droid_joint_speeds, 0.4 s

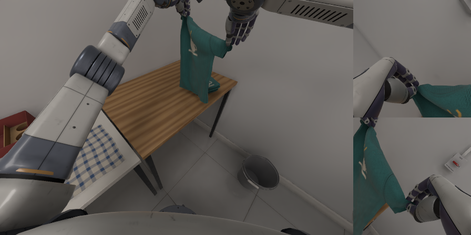R joints 126 32 -98 99 63 -90 82, 621 -147 383, 35 -12 -93, 88 -31 37, 0, tips 17 44 122, 22 58 126, 4 54 124, -13 51 122, -28 53 109. L joints 98 3 -48 31 66 -38 -10, 852 11 430, 59 -34 -73, -64 36 -68, 0, tips 14 -45 123, 22 -55 126, 3 -54 126, -13 -48 122, -28 -50 109. Torso joints 625. Base. Head 4 48. Camera 129 6 515, 67 5 -74, 7 -100 0

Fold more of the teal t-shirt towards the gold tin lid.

[0.00, 0.00, 0.00, 0.00, 0.00, 0.00, 0.00, 1.00, 0.000, 0.000, 0.000, 0.000, 0.000, 0.000, 0.000, 0.000, 0.000, 0.000, 0.000, 0.000, 0.000, 0.000, 0.000, 0.00, 0.00, 0.00, 0.00, 0.00, 0.00, 0.00, 1.00, 0.000, 0.000, 0.000, 0.000, 0.000, 0.000, 0.000, 0.000, 0.000, 0.000, 0.000, 0.000, 0.000, 0.000, 0.000, 0.000, 0.000, 0.000, 0.000, 0.00, 0.00]
